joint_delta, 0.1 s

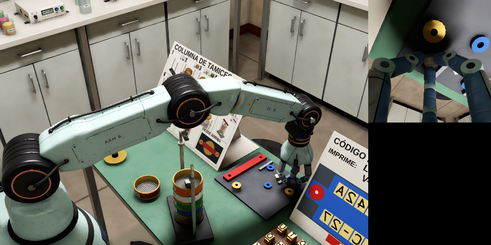R joints 19 67 44 1 64 -116, 652 -228 32, 0 -1 -100, -11 99 -1, 15, tips 0 -16 147, 12 7 146, -13 8 147. Torso joints 321. Base. Camera -131 -763 922, 47 65 -59, 79 -61 -4

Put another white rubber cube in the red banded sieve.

R500501499500500500485t500505498i497497498m505497498 B500500500
